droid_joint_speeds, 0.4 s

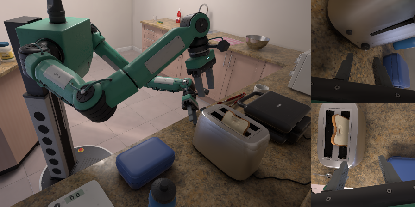R joints 86 39 -53 78 -119 110 61, 734 -354 333, 33 -13 -94, -55 -83 -8, 60. L joints 50 -8 -29 55 -111 63 -5, 743 -172 64, 16 -88 -44, -52 -46 72, 38. Torso joints 696. Camera 601 -971 648, -5 84 -53, 99 9 5

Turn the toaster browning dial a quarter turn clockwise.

[0.00, 0.00, 0.00, 0.00, 0.00, 0.00, 0.00, 0.46, 0.04, -0.08, -0.01, -0.17, 0.01, -0.08, -0.08, 0.65, 0.000]
